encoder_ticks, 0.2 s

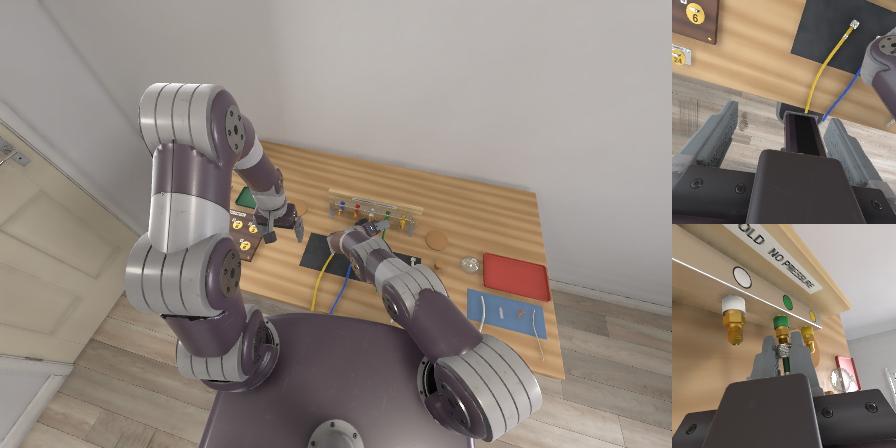R joints -34 106 8 32 94 -68 -103, 587 -84 79, 64 -69 -35, -6 -50 87, 16. L joints 6 17 29 112 0 22 -6, 380 220 281, 0 0 -100, 0 -100 0, 94. Torso joints 933. Camera 15 11 945, 53 8 -84, 15 -99 0
1661,3254,2142,2416,3121,1273,871,16,2112,2239,2381,3322,2048,2298,1983,94,933

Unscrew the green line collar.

1657,3248,2148,2422,3120,1272,874,0,2113,2238,2381,3323,2049,2297,1981,94,933
